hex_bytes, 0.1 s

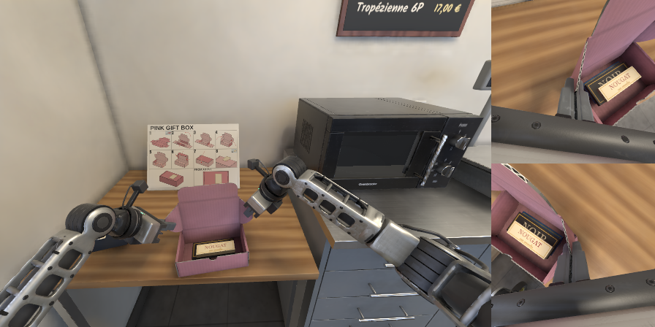R 10 396 463, -42 84 33, 57 -4 82, 1. L -213 409 421, 38 67 64, 84 4 -54, 1. Base. Camera 521, 0 45 89, 100 0 0

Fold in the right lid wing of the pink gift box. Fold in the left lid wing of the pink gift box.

7FB7CC804742811937FF87F6839808903816719FFF800800800
